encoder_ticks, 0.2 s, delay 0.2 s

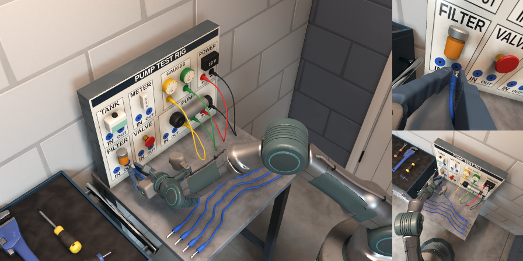R joints -37 46 96 55 -43 145, 732 355 961, 94 1 -33, 3 -100 5, 12. Torso joints 134. Base. Camera -77 804 2057, 53 -47 -71, -67 -75 0
1628,2569,3139,2670,1557,3694,12,134,0,0,2048

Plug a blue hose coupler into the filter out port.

1630,2575,3124,2689,1559,3677,0,134,0,0,2048
